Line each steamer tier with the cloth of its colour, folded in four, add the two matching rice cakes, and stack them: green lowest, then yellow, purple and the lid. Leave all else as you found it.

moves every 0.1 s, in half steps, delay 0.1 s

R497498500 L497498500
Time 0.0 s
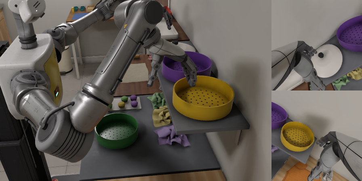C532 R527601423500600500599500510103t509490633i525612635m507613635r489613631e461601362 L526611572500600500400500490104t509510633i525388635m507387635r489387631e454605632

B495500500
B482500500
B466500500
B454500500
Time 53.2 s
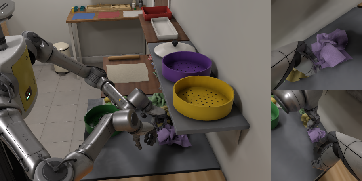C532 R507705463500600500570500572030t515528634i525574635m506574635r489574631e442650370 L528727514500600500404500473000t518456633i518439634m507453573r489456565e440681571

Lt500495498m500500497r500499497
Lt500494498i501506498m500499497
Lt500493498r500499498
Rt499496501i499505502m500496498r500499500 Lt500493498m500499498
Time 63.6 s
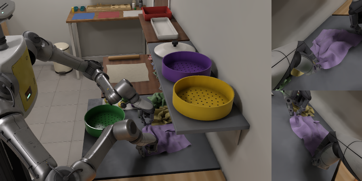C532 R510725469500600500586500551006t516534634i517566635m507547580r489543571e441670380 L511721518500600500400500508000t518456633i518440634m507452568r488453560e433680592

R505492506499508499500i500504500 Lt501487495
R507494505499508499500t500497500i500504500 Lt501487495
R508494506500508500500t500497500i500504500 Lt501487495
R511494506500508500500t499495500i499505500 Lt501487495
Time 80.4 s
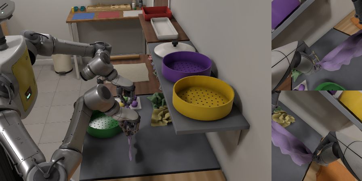C532 R493682455500600500598500519000t517543634i519559635m507549567r489547560e439651368 L488682508500600500400500499000t518456633i518440634m507452568r488453560e449652594

R507520502t501516494 L506522503t501487495
R510520502t501516494 L510520502t501487495
R511520503t501516494 L511520503t501487495
R511520503t501516494 L511520503t501487495
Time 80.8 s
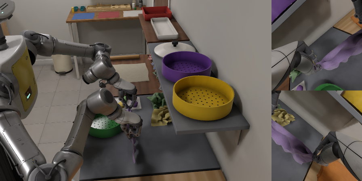C532 R495687455500600500598500519000t517543634i519559635m507549567r489547560e439653368 L490687508500600500400500499000t518456633i518440634m507452568r488453560e448654594

R514518504t501516494 L514518504t501487495
R515516502t501516494 L517516504499500499500t501487495
R517514504t501516494 L518516505t501487495
R518514505t501516494 L520516504t501487495
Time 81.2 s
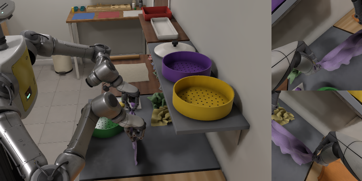C532 R499691456500600500598500519000t517543634i519559635m507549567r489547560e439656370 L493691509500600500400500499000t518456633i518440634m507452568r488453560e447656594

R520514504t501516494 L520514504t501487495
R521516502t501516494 L520516504t501487495
R521516502t501516494 L520516504t501487495
R520516504t501516494 L520516504t501487495
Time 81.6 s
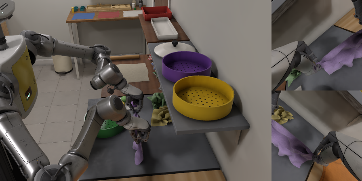C532 R503695456500600500598500519000t517543634i519559635m507549567r489547560e440658371 L498695509500600500400500499000t518456633i518440634m507452568r488453560e446657594

R518516505t501516494 L518516505t501487495
R518516505t501516494 L517518504t501487495
R518518502t501516494e507504510 L518518502t501487495e496516493
R518518502t501516494 L520518504t501487495e496518490
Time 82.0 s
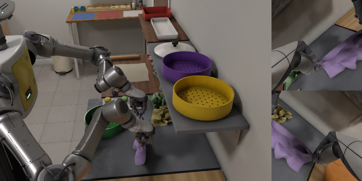C532 R508699457500600500598500519000t517543634i519559635m507549567r489547560e441660374 L502699510500600500400500499000t518456633i518440634m507452568r488453560e446659593

R520518504t501516494 L520518504t501487495e498512491
R520518504t501516494 L520518504t501487495
R520518504t501516494 L518518502t501487495
R517518504t501516494 L517520504t501487495
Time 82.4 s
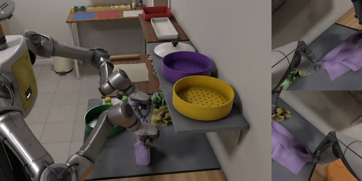C532 R512703457500600500598500519000t517543634i519559635m507549567r489547560e442661375 L507703510500600500400500499000t518456633i518440634m507452568r488453560e445661592

R517518504t501516494 L517520504t501487495
R518518502t501516494 L518518505t501487495
R518518502t501516494 L520518504t501487495
R520518504t501516494 L518518502t501487495
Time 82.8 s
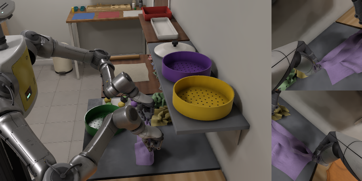C532 R517707457499600500598501519000t517543634i519559635m507549567r489547560e443663378 L511707511500600500400500499000t518456633i518440634m507452568r488453560e445663591

R518518505t501516494 L518520502t501487495
R517518504t501516494 L517518504t501487495
R517518501t501516494 L517518504t501487495
R517520504t501516494 L517518504t501487495
